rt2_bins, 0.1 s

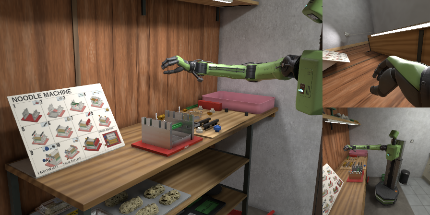R 592 -546 300, 93 -9 -35, 34 53 77, 24, tips 15 28 125, 24 66 125, 6 66 125, -10 41 65. Base. Camera 864 1116 469, -15 -96 -22, -99 15 0

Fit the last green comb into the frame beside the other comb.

0 127 128 121 128 128 128 192 128 128 128 128 128 128 128 128 128 128 128 128 128 128 128
